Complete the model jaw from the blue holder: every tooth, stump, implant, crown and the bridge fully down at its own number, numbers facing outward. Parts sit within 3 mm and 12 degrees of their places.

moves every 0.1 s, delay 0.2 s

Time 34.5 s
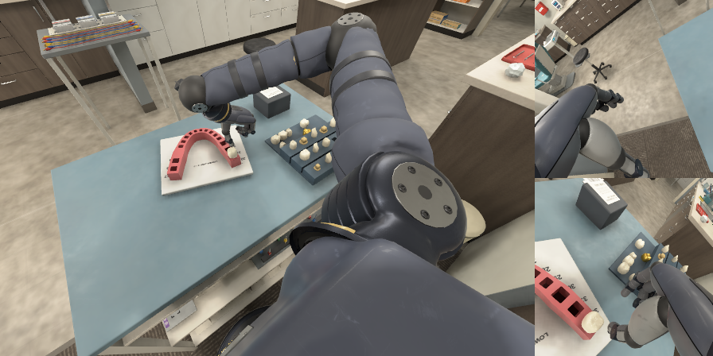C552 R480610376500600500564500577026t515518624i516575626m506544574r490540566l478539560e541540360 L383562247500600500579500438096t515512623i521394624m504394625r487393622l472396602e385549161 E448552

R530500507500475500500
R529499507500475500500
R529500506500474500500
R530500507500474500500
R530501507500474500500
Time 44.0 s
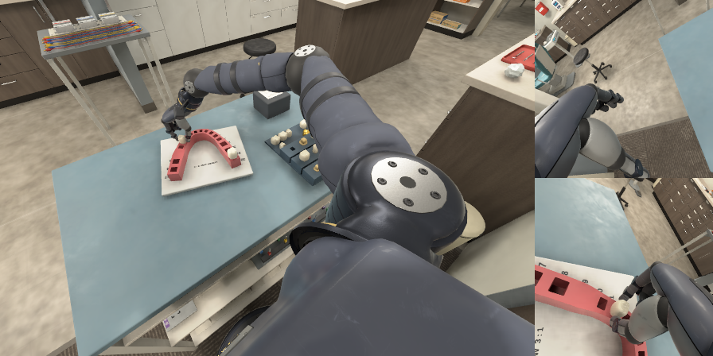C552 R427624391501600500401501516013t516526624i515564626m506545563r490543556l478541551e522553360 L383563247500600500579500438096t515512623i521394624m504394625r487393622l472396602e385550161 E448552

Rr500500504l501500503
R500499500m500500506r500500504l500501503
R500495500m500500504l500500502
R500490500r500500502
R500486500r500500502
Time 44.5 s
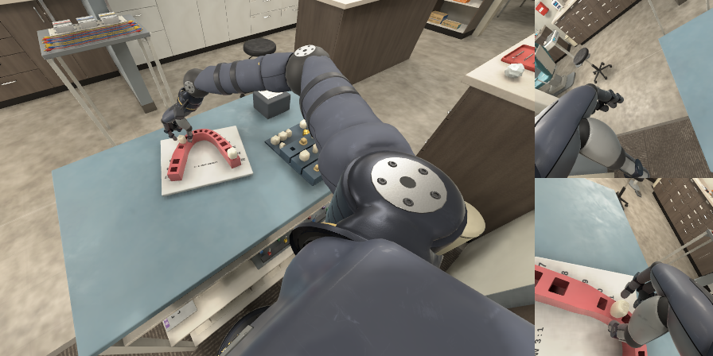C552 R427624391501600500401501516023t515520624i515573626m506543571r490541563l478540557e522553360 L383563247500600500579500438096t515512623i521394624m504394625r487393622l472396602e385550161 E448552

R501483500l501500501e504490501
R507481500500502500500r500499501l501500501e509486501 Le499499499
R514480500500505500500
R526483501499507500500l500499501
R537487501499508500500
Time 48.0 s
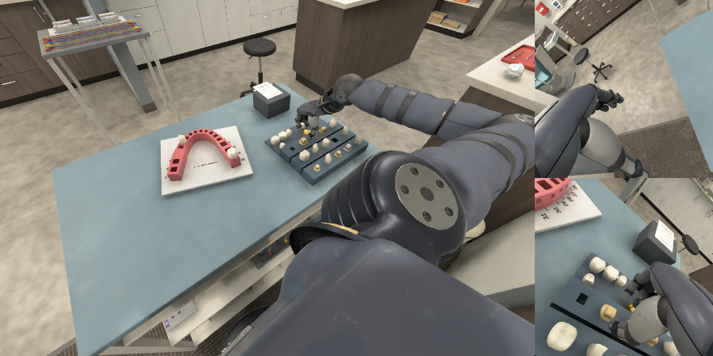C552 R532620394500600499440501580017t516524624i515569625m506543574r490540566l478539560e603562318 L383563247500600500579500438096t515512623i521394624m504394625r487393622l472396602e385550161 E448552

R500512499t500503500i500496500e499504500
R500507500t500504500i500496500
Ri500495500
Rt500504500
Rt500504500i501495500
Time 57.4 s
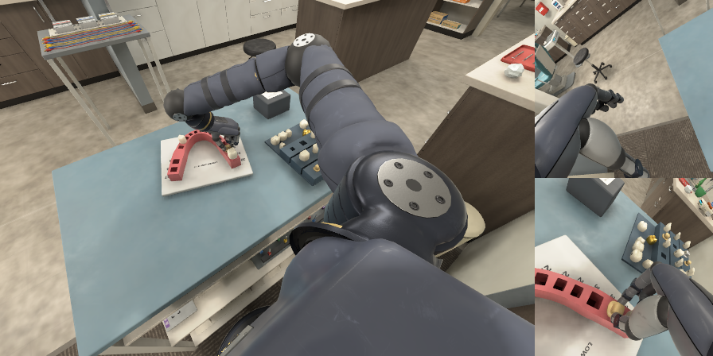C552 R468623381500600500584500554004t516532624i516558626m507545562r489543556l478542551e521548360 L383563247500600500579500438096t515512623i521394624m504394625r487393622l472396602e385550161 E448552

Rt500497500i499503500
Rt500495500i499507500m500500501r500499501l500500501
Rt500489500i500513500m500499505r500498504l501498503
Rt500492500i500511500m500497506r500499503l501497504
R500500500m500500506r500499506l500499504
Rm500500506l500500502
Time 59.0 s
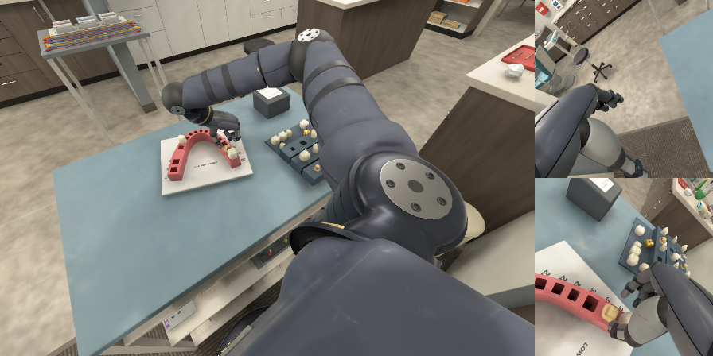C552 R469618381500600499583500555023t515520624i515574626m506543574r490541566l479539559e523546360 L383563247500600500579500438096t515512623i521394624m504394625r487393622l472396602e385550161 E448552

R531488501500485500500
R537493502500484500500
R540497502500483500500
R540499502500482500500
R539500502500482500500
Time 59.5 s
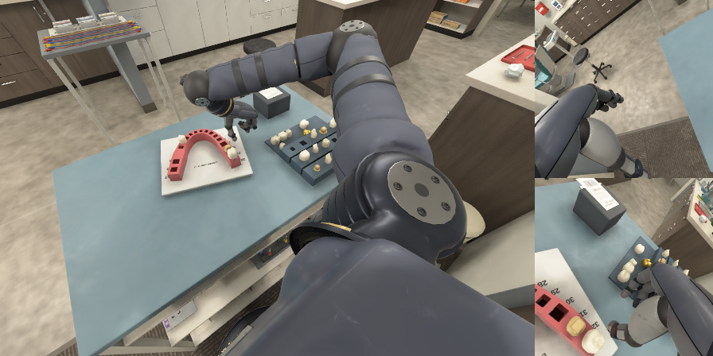C552 R482610382500600500567500574023t515520624i515574626m506543574r490540566l478539559e543543360 L383563247500600500579500438096t515512623i521394624m504394625r487393622l472396602e385550161 E448552

R539500501500483500500
R540500501500483500500
R540500501500483500500
R540500501500482500500
R539500502500482500500e546523457
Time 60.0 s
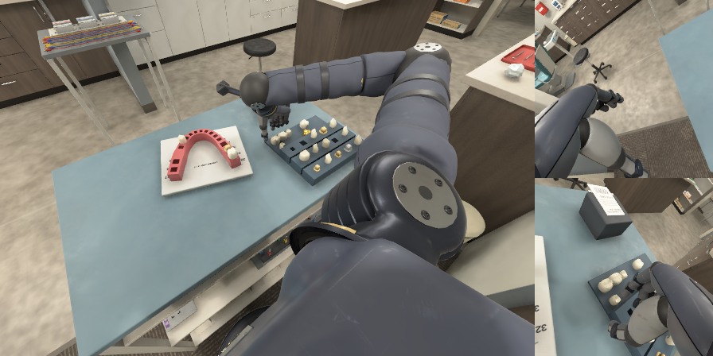C552 R504610383500600500538500592023t515520624i515574626m506543574r490540566l478539559e574549349 L383563247500600500579500438096t515512623i521394624m504394625r487393622l472396602e385550161 E448552

R539500502500483500500e541524454
R539501502500483500500e536521452
R540501501500482500500
R540500501500482500500
R540500502500482500500
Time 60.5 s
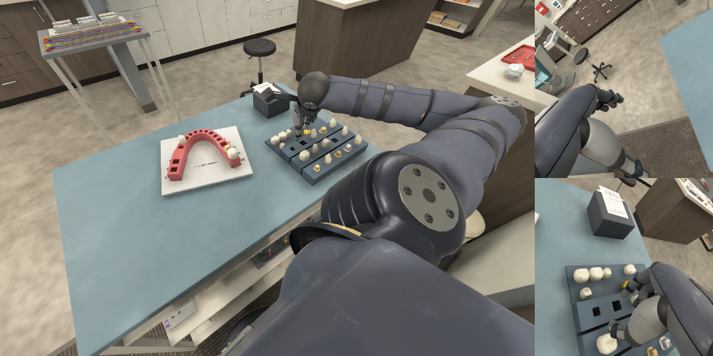C552 R526610384500600499505501600023t515520624i515574626m506543574r490540566l478539559e599561325 L383563247500600500579500438096t515512623i521394624m504394625r487393622l472396602e384550161 E448552

R540500502500482500500e515505461
R540500502500482500500e512503465
R540501502500483500500e509500471
R539502502501483500500e506499477
R536504501501483500500e504501482
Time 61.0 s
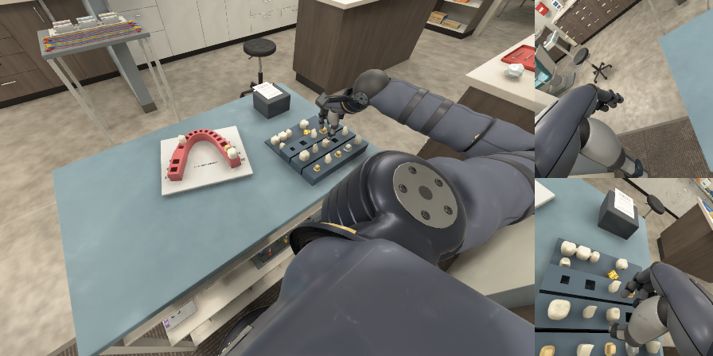C552 R549610385500600499471501596023t515520624i515574626m506543574r490540566l478539559e609564302 L383563247500600500579500438096t515512623i521394624m504394625r487393622l472396602e385550161 E448552

R531508501500485500500e502503488
R524511501500488500500e500506494
R516513501500490500500
R509514501500493499500
R504511500
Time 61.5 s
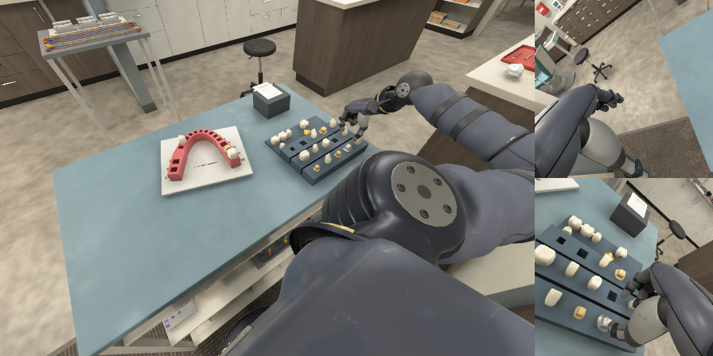C552 R567614386499600500445500584023t515520624i515574626m506543574r490540566l478539559e611566293 L383563247500600500579500438096t515512623i521394624m504394625r487393622l472396602e384550161 E448552

R501505500500499500500
hold
hold
R500505498t500505500i500494500
R500510498
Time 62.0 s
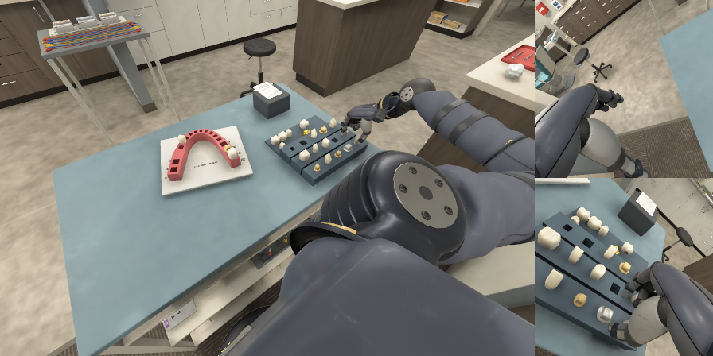C552 R569618386500600500440500580023t515520624i515574626m506543574r490540566l478539559e611567294 L383563247500600500579500438096t515512623i521394624m504394625r487393622l472396602e385550161 E448552

R500513498i500494500
R500514499t500504500i500494500
R500513500t500504500i500494500
R500511500t499504500i500494500
R500506500t499504500i500493500
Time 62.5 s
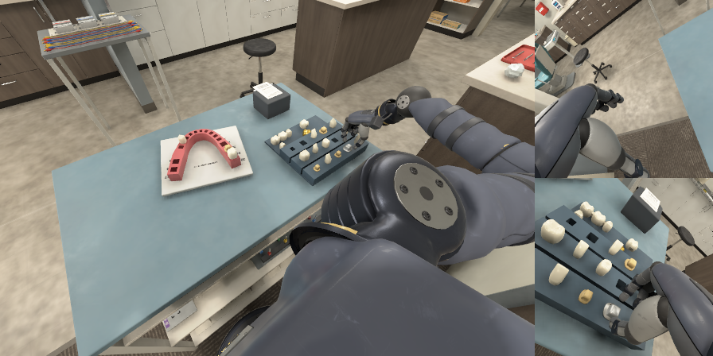C552 R569623385500600500440500580015t516525624i516567626m506543574r490540566l478539559e611568293 L383563247500600500579500438096t515512623i521394624m504394625r487393622l472396602e385550161 E448552

Rt499504500i500493500
Rt500504500i501493500
Rt501502500i501496499
Rt501507498i502491497m500500499r500500499l501501499
Rt501513496i502487495m500500497r500500497l501501497
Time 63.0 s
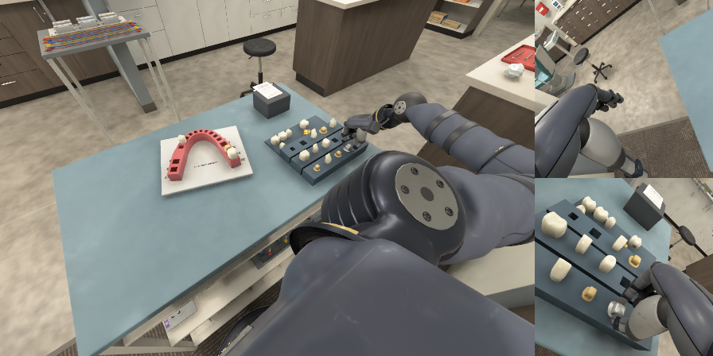C552 R569626385500600500440500580006t515530625i516559627m506543574r490540566l478539559e611569293 L383563247500600500579500438096t515512623i521394624m504394625r487393622l472396602e385550161 E448552

Rt501515495i502485494
Rt501516495i502484494m500500497r500500497
R501499500m500500497r500500497l501500498
R501494500m500500497l501500498
R500489500m500500497r500500497l500500498e500500499
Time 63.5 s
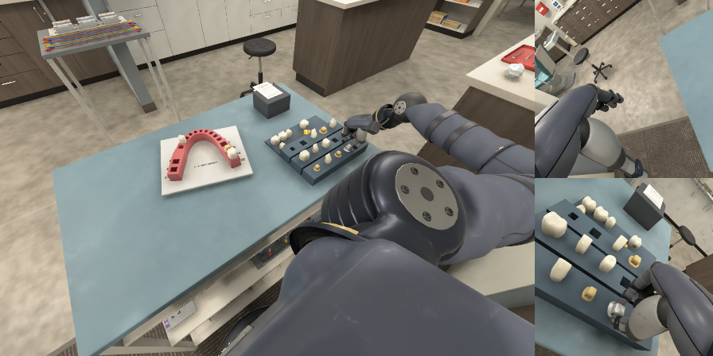C552 R569627385500600500440500580005t515530624i516557626m506544571r490540563l479540557e611569293 L383563247500600500579500438096t515512623i521394624m504394625r487393622l472396602e385550161 E448552

R500486499m500500497r500501497l500500498
R500484500
R499482500500501500500t502515496m500500497r500501497l500501498
R498479500500504500500
R495476501500508500500m500500497r500501498l500501498
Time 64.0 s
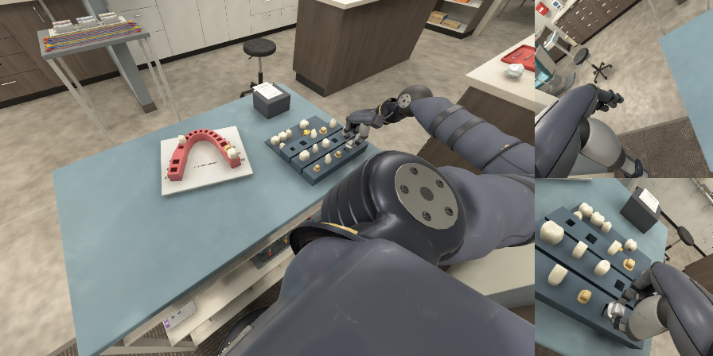C552 R570621385500600500440500580005t515531624i516557626m506544567r490541559l479540553e611568293 L383563247500600500579500438096t515512623i521394624m504394625r487393622l472396602e384550161 E448552

R489473502500511500500e501490504
R478473503500514500500e500490509
R467476505500517500500m500501499r500501499l500501499e498488518
R458485508500518500500e494491529
R454493509499518500500e490495537
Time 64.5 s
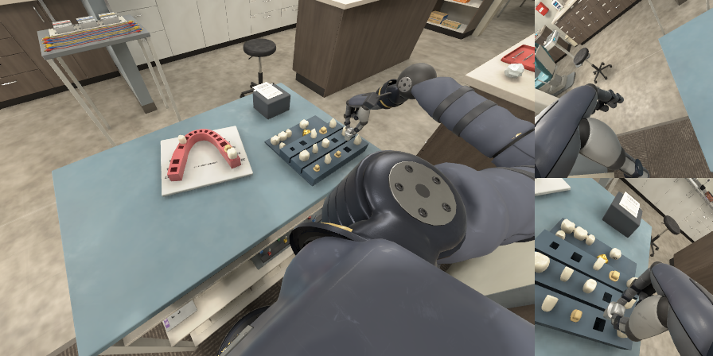C552 R564607386500600500454500589005t515530624i516557626m506544564r490542557l478541551e612563294 L383563247500600500579500438096t515512623i521394624m504394625r487393622l472396602e384550161 E448552

R453497509500518500500
R453499509500518500500
R453500507500519500500
R453500506500519500500
R453500504500518500500
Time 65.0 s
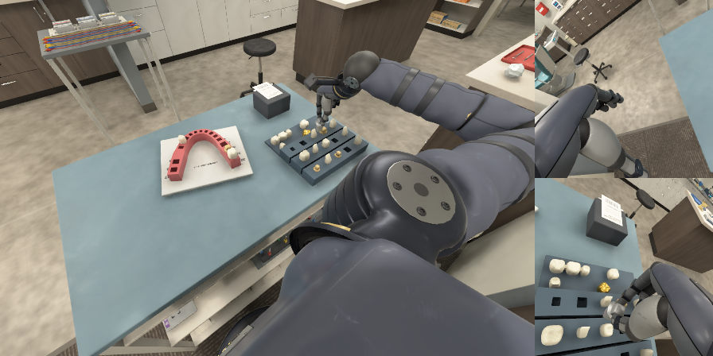C552 R539603391500600500487500599005t515530624i516557626m506545563r490542556l478542550e605558315 L383563247500600500579500438096t515512623i521394624m504394625r487393622l472396602e384550161 E448552

R454500503500518500500
R454500501500519500500
R454500499500519500500
R455500496500518500500
R455499495500518500500
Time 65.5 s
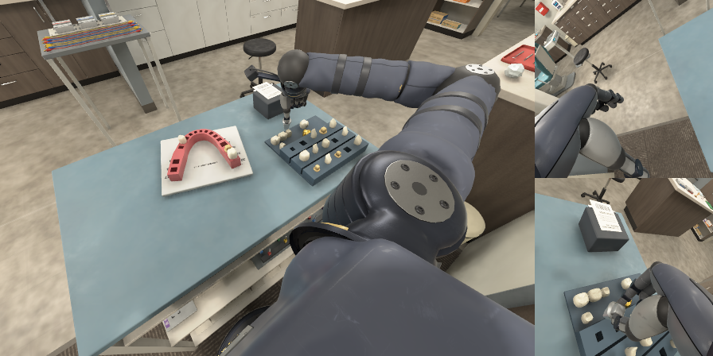C552 R513603393500600500522500597005t515530624i516557626m506545563r490542556l478542550e585552342 L383563247500600500579500438096t515512623i521394624m504394625r487393622l472396602e384550161 E448552

R455499494500518500500e442490526
R455500494500518500500e441490521
R455499494500518500500e440493516
R455500494500518500500e441496511
R457502496500517500500e443499506
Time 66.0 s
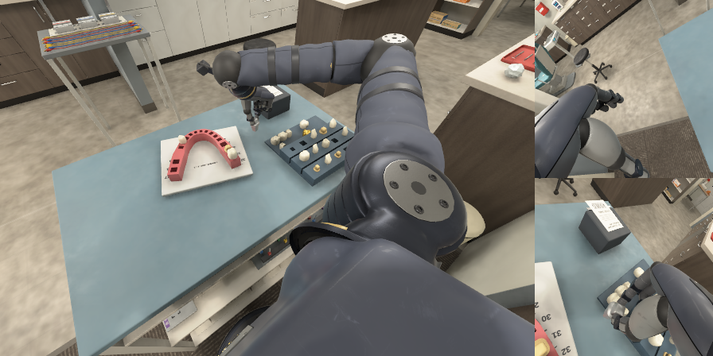C552 R488603390500600500555500584005t515530624i516557626m506545563r490542556l478542550e554546358 L383563247500600500579500438096t515512623i521394624m504394625r487393622l472396602e385550161 E448552

R461505497500516500500e449500501
R469510498500513500500t503516495e458500499
R478514500500509500500e468498497
R489519500500505501500
R497520500
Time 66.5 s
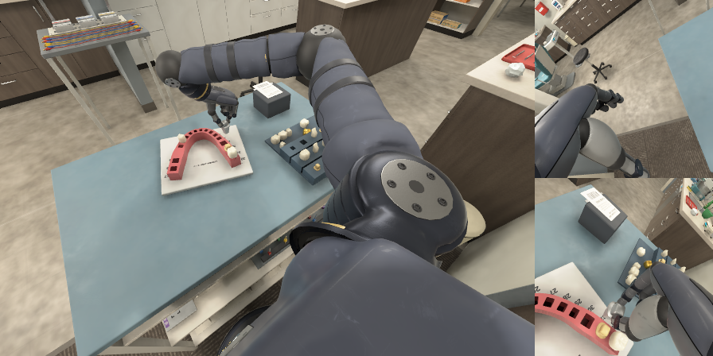C552 R466606388501600500578500563005t515530624i516557626m506545563r490542556l478542550e525546360 L383563247500600500579500438096t515512623i521394624m504394625r487393622l472396602e385550161 E448552

R500516500
R501513500
R501507500
R500502500
hold
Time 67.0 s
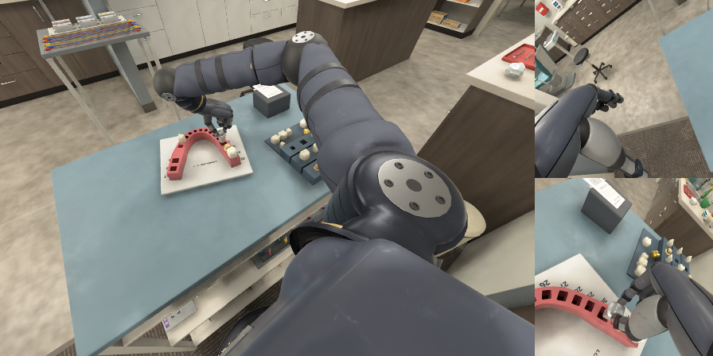C552 R463614388500600499581500559005t515531624i516557626m506545563r490542556l478542550e519547360 L383562247500600500579500438096t515512623i521394624m504394625r487393622l472396602e384549161 E448552

hold
Rt502517495i503483494
R500501500t502519494i503482493
R500502501
R500504501
R501505500
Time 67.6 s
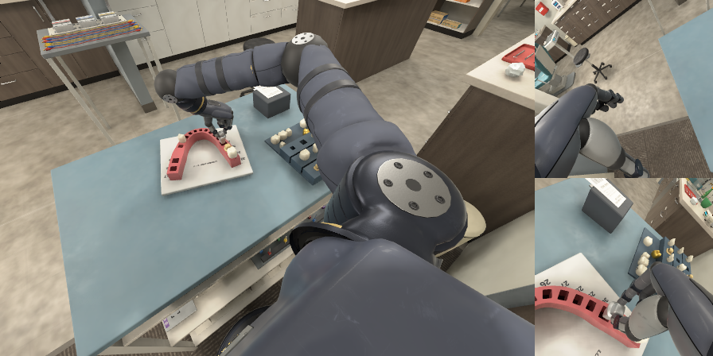C552 R463615388500600499581500559005t515531624i516557626m506545563r490542556l478542550e519548360 L383562247500600500579500438096t515512623i521394624m504394625r487393622l472396602e384550161 E448552

R501505500
R500504500
R500504500
R500505500
R500505500
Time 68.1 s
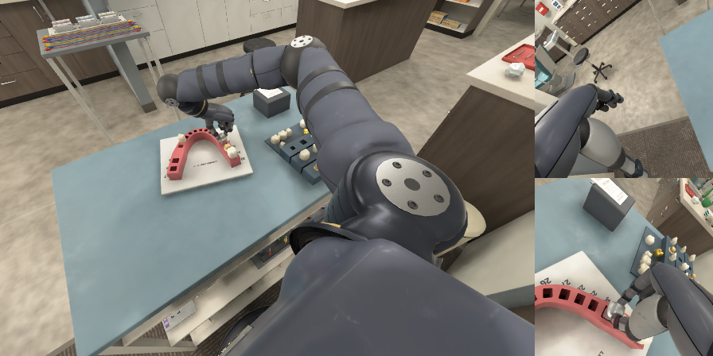C552 R463617389500600499581500559005t515531624i516557626m506545563r490542556l478542550e519549360 L383562247500600500579500438096t515512623i521394624m504394625r487393622l472396602e384550161 E448552

R500505500
R500505500
R500505499
R500504499
R500504500
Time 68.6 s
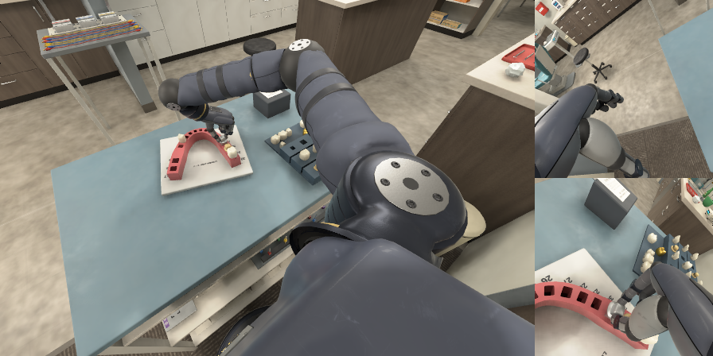C552 R463620389500600499581500559005t515531624i516557626m506545563r490542556l478542550e518550360 L383562247500600500579500438096t515512623i521394624m504394625r487393622l472396602e384550161 E448552

R500505500
R500505500
hold
hold
hold
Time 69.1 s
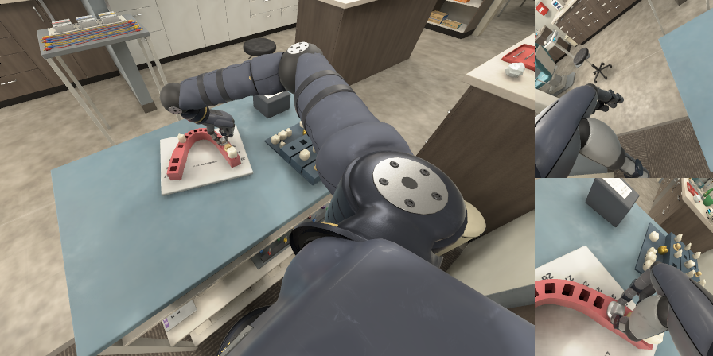C552 R463623389500600500581500559005t515531624i516557626m506545563r490542556l478542550e518551360 L383562247500600500579500438096t515512623i521394624m504394625r487393622l472396602e384550162 E448552

R500500501
hold
hold
R500501500
R500500500
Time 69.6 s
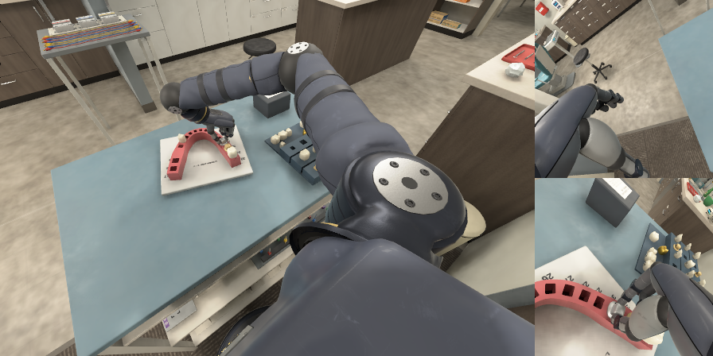C552 R463623389500600500581500559005t515531624i516557626m506545563r490542556l478542550e518551360 L383562247500600500579500438096t515512623i521394624m504394625r487393622l472396602e384550162 E448552

hold
hold
hold
Rt502517495
Rt501508498i501492497
Rt500499500i500501500
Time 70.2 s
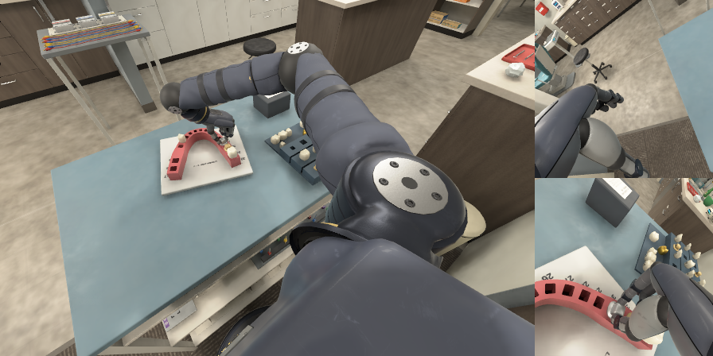C552 R463622389500600500581500559005t515531624i516557626m506545563r490542556l478542550e518551360 L383562247500600500579500438096t515512623i521394624m504394625r487393622l472396602e384550162 E448552

Rt500499500i500502500
Rt500497500i500503500
Rt500497500i499503500
Rt500492500i499511500m500499503r500499502l501499502
Ri499511500m500498504r500499503l500499503
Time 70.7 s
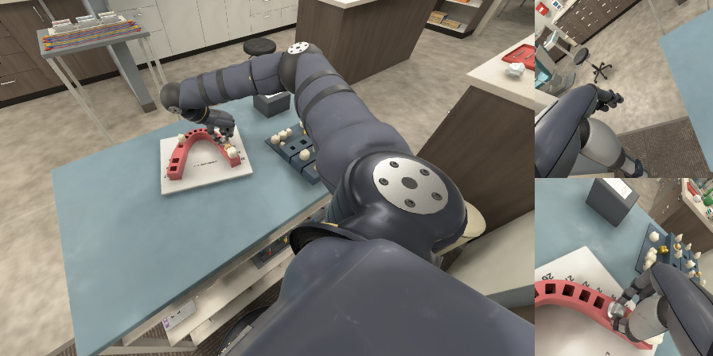C552 R463623389500600500581500559009t515528624i516560626m506545563r490542556l478542550e518551360 L383562247500600500579500438096t515512623i521394624m504394625r487393622l472396602e384550161 E448552

Rt501497500i500508499m500499508r500498507l501498506
Rr500499506l500499504
Rt500501500r500499504
Rm500500502r500500502l500500502
Rm500500502r500500502
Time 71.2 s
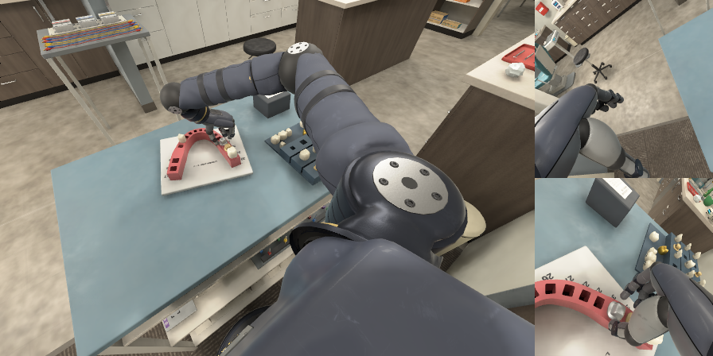C552 R463623389500600499581500559020t515522624i515571625m506543571r490540563l478540556e518551360 L383562247500600500579500438096t515512623i521394624m504394625r487393622l472396602e384550161 E448552

R500498500m500500502
R500494499m500500502r500500502l500500502
R501489499
R501485500500499500500
R503482500500496500500l501499501
R507481499500492500500
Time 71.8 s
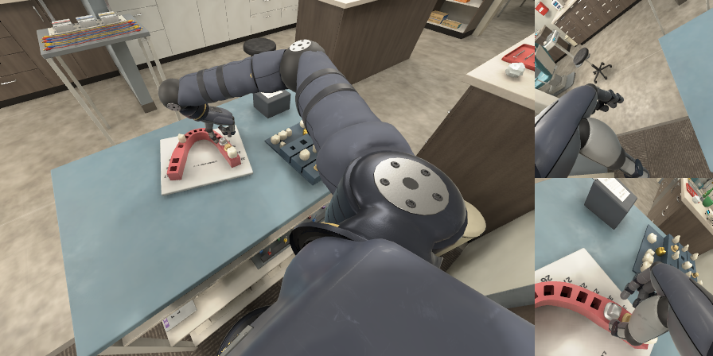C552 R463619389500600499580500559020t515522625i515571625m506543574r490540566l478540559e519550360 L383562247500600500579500438096t515512623i521394624m504394625r487393622l472396602e384550161 E448552

R513483499500488500500
R520485499500485500500
R525489499500484500500
R528494501500483500500
R528497503500482500500
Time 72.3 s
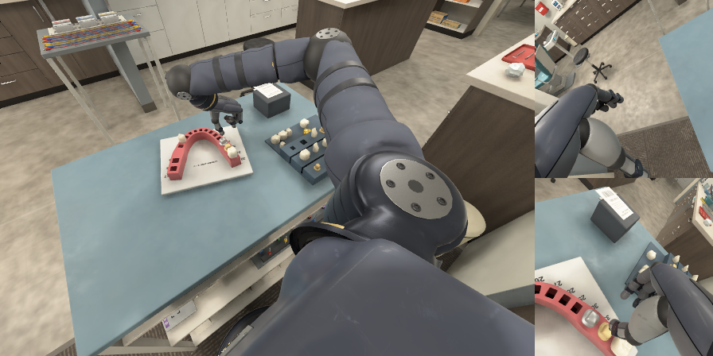C552 R470610388500600500566500575019t515522625i515571625m506543574r490540566l479539560e530546361 L383562247500600500579500438096t515512623i521394624m504394625r487393622l472396602e385550161 E448552

R528499503500482500500
R528500502500482500500
R529500501500482500500
R530500498500482500500
R531500495500482500500
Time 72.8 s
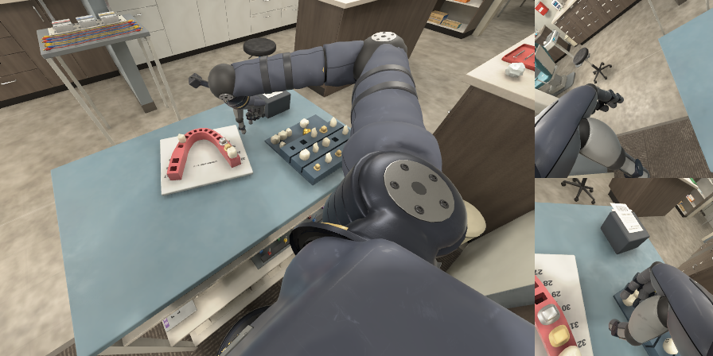C552 R486609389500600500537500593019t515522625i515571625m506543574r490540566l479539560e554546358 L383562247500600500579500438096t515512623i521394624m504394625r487393622l472396602e384550161 E448552

R532500492500482500500
R533500488500482500500
R534500483500482500500
R535500480500482500500e548517457
R537499478500482500500e547519450
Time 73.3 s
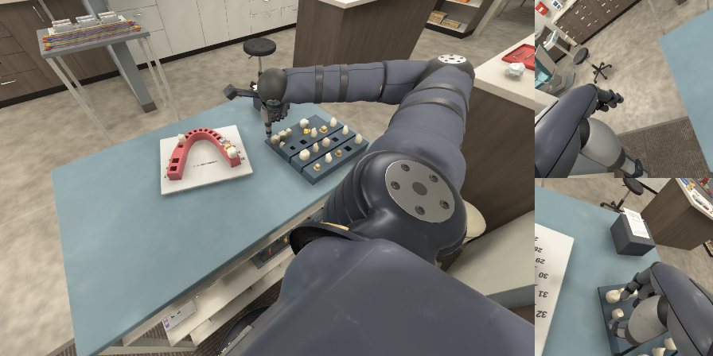C552 R504609385500600500502500600019t515522625i515571625m506543574r490540566l479539560e580551345 L383562247500600500579500438096t515512623i521394624m504394625r487393622l472396602e384550161 E448552

R537500475499482501500
R537501474499481500500
R537501475500481500500
R535504477500482500500e524503441
R532507480500484500500e516501448
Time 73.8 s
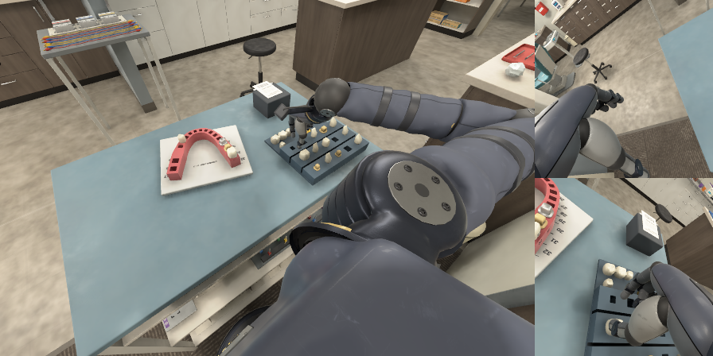C552 R524609372500600500467500594019t515522625i515571625m506543574r490540566l479539560e604559317 L383562247500600500579500438096t515512623i521394624m504394625r487393622l472396602e384550161 E448552

R526509486500486500500e511497459
R520511491500488500500
R512513495499491500500
R506513498499494500500
R502509499
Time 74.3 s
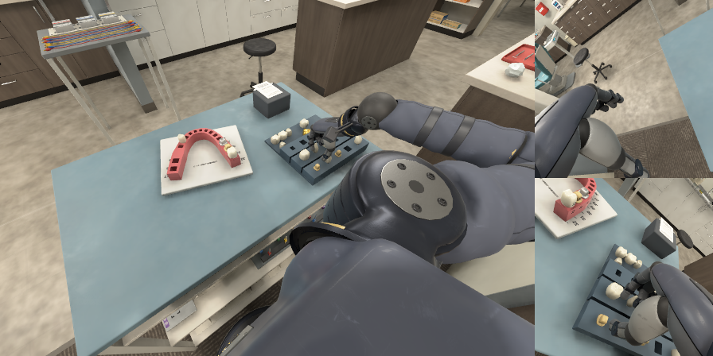C552 R539614363500600500443500582019t515522625i515571625m506543574r490540566l479539560e613558292 L383562247500600500579500438096t515512623i521394624m504394625r487393622l472396602e384550162 E448552

R501504499500499500500
hold
hold
R500501500t500501500
R500505500t500506500i500496500
R500510500
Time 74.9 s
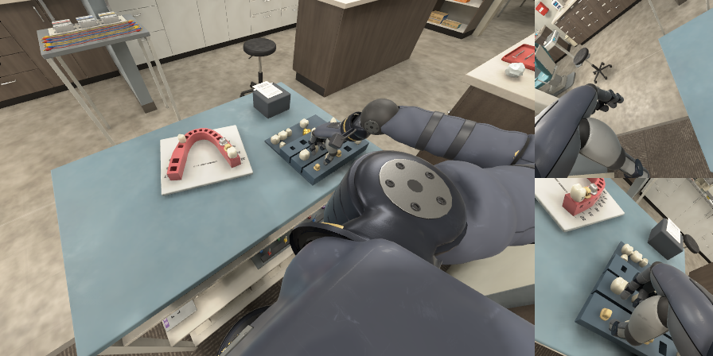C552 R540617363500600500439500580019t515522625i515571625m506543574r490540566l479539560e613557290 L383562247500600500579500438096t515512623i521394624m504394625r487393622l472396602e384550162 E448552

R500513500t500505500i500496500
R499514500t500505500i500496500e499507502
R500514500t500504500i500496500e499508501
R500511500t500504500i500496500
R500506500t500505500i500496500
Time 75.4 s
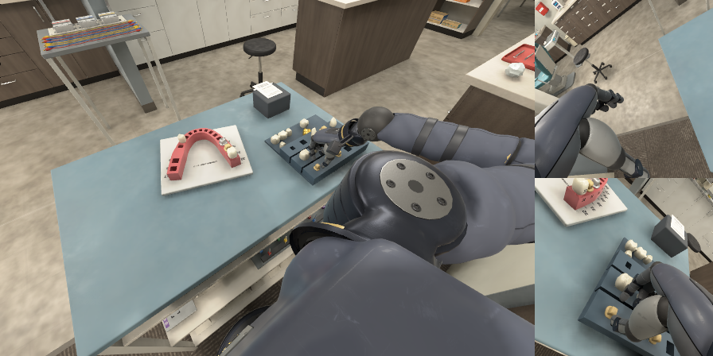C552 R540622363500600500440500580011t515529625i515567625m506543574r490540566l479539560e613559291 L383562247500600500579500438096t515512623i521394624m504394625r487393622l472396602e384550161 E448552

R500502500t500505500i500496500
Rt500505500i500495500
Rt500500499i501495500
Ri501495500
Rt500505499i500497499
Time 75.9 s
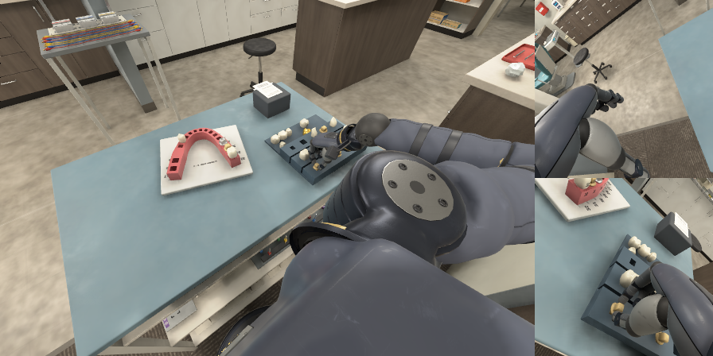C552 R540625363500600500439500580002t515535625i515561625m506543574r490540566l479539560e613560291 L383562247500600500579500438096t515512623i521394624m504394625r487393622l472396602e384549162 E448552

Rt501512497i501493497m500500498r500500498l500501498
Rt502518495i502489495m500500497r500500497l501500497
R500499500i502487495
R500495500m500500497r500500497l501500497
R500490500m500500497r500500497
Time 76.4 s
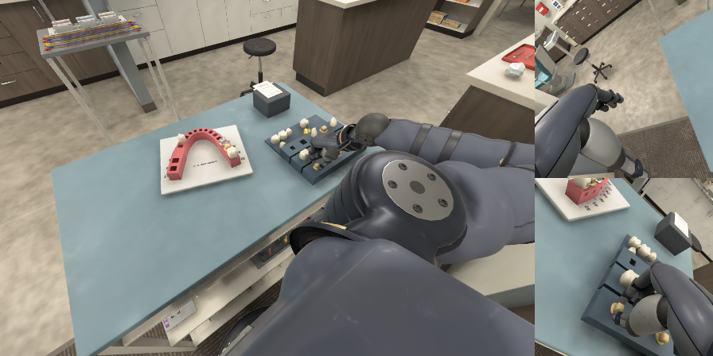C552 R540625363500600500440500580000t515536624i516559625m506543572r490540564l479539558e613560291 L383562247500600500579500438096t515512623i521394624m504394625r487393622l472396602e384549162 E448552

R500486500m500500497l500500498
R500484500m500500497r500500497l500500498
R499482500500502500500e500497499
R498480501500504499500m500500497r499500497l500501498
R495476504500508500500
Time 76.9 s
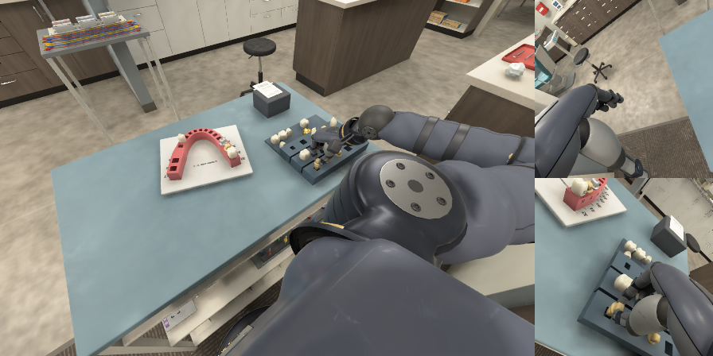C552 R540619363500600500440500580000t515537624i516559625m507544568r491540560l479539555e613557291 L383562247500600500579500438096t515512623i521394624m504394625r487393622l472396602e384549162 E448552

R489473508500511500500m500500497r500501498l500501498e497504515
R479473515500514500500
R468477522500516500500
R461485528499517500500m500501498r499501499l500501499
R458493531500517500500e470494567
